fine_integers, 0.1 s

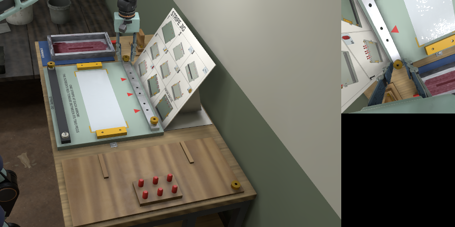R 618 358 64, 3 -1 -100, -99 16 -3, 39. Base. Camera 241 -1023 943, 32 71 -63, 94 -32 12
61752,35764,6355,-20275,23803,-390,3878,0,0,0

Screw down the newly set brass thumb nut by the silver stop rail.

61822,35807,6393,-25285,18381,-299,3881,-3,3,0
